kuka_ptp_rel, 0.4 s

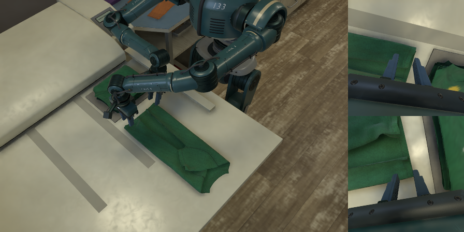R joints 66 23 -86 113 -127 94 88, 396 -35 959, 25 -2 -97, -1 -100 2, 32. L joints 86 -1 -102 52 95 -79 -126, 548 -21 978, -1 0 -100, 1 -100 0, 32. Torso joints 493. Base. Camera 927 689 2040, -39 -45 -80, -71 70 -5

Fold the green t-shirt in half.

R: PTP_REL {A1 0.01, A2 -0.63, A3 -0.03, A4 -0.34, A5 -0.02, A6 0.18, A7 0.23}
SET_base({forward 0.0, left -4.2, turn_left 0.00})
